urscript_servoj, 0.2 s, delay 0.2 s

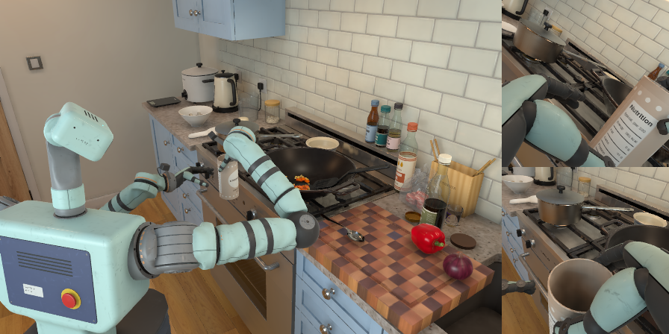R joints 59 69 -15 120 99 -96 112, 526 -201 194, 16 58 -80, 96 -26 0, 56, tips 12 5 104, 17 73 106, 3 74 105. L joints 56 12 -39 113 25 -70 136, 512 -137 147, 21 -96 -20, -98 -21 -1, 81, tips 13 10 103, 18 -89 104, 3 -89 105. Torso joints 204. Camera -519 -593 721, 86 26 -44, 27 -96 -3
servoj([1.0339, 1.1982, -0.2541, 2.0920, 1.7193, -1.6756, 1.9510]) # right
rq_move(77) # right
set_thumb([0.012, 0.005, 0.104]) # right
set_index([0.017, 0.073, 0.106]) # right
set_middle([0.003, 0.074, 0.105]) # right
servoj([0.9788, 0.2171, -0.6773, 1.9666, 0.4387, -1.2209, 2.3779]) # left
rq_move(0) # left
set_thumb([0.013, 0.010, 0.103]) # left
set_index([0.018, -0.089, 0.104]) # left
set_middle([0.003, -0.089, 0.105]) # left
set_torso([0.204])

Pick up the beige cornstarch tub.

servoj([1.0324, 1.1986, -0.2529, 2.0917, 1.7194, -1.6746, 1.9496]) # right
rq_move(125) # right
set_thumb([0.014, 0.023, 0.103]) # right
set_index([0.017, 0.062, 0.105]) # right
set_middle([0.003, 0.067, 0.104]) # right
servoj([1.0560, 0.1853, -0.7525, 1.8485, 0.3788, -1.1688, 2.4586]) # left
